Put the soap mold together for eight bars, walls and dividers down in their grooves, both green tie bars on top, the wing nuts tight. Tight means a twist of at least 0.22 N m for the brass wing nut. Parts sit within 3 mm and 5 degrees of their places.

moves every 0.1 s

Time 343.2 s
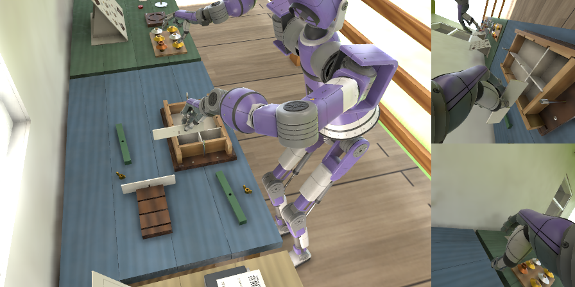C543 R453678609444583501425448541067t515506624i523588625m506588625r490540566e561637640 L476702490446583489526504403000t515459624i524445626m507445626r490461561e548636414

L518505548502500501500
L519508549
L520509549501500501500
L519509545501500501500
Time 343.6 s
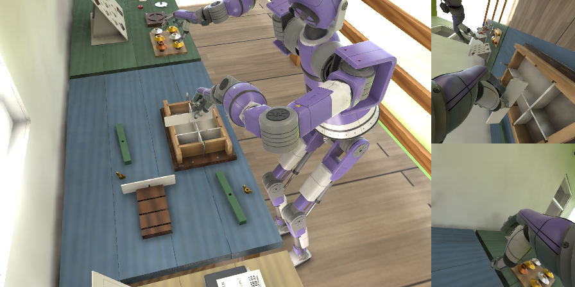C543 R453677609444583501425448541067t515506624i523588625m506588625r490540566e561637640 L483705511445583490526505403000t515459624i524445626m507445626r490461561e540648422

L515513536
L509516522501500501500
L504512511
hold
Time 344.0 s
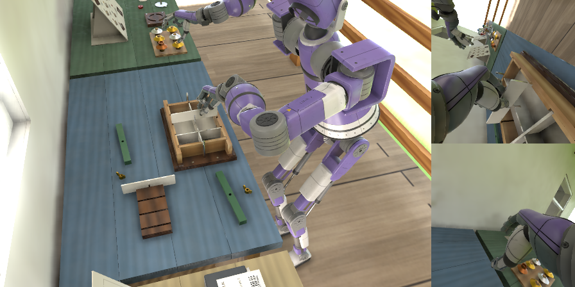C543 R453677609444583501425448541067t515506624i523588625m506588625r490540566e561637640 L487710519444583491526507404000t515459624i524445626m507445626r490461561e535657429

hold
hold
L501503499500501500500e500497500
L501507499
L501509499499501500500
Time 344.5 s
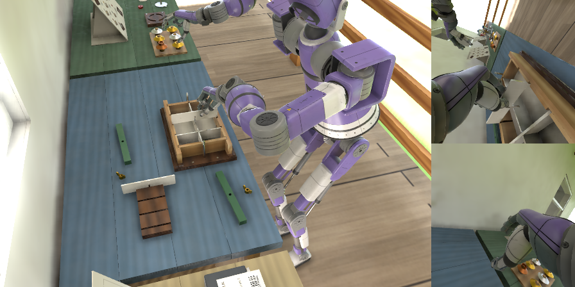C543 R453677609444583501425448541067t515506624i523588625m506588625r490540566e561637640 L487712519444583491525506403000t515459624i524445626m507445626r490461561e535656429

L501512499
L500514500
L500517500
L500518500
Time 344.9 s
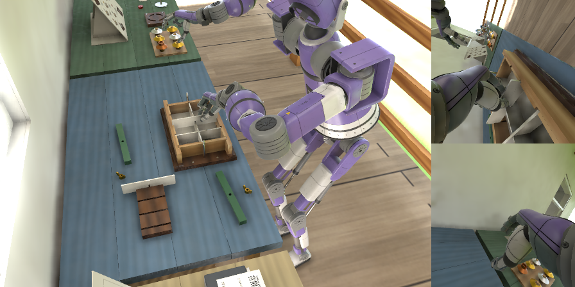C543 R453677609444583501425448541067t515506624i523588625m506588625r490540566e561637640 L487718519444583491525506403000t515459624i524445626m507445625r490461561e536660429

L500518500
L500515500
L500510500
L500505500
